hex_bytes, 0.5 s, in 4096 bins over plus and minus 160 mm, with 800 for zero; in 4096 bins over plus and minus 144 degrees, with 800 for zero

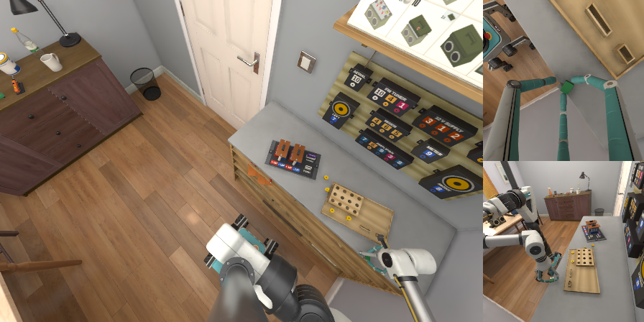R 596 1032 -46, 0 100 0, 96 0 -26, 37, tips 0 -24 199, 22 13 199, -22 12 199. Base. Camera 1043, 0 91 41, 100 1 0

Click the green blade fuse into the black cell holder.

800800800800800800ECA8008388007DB7EB7FE8377E07F8800800800
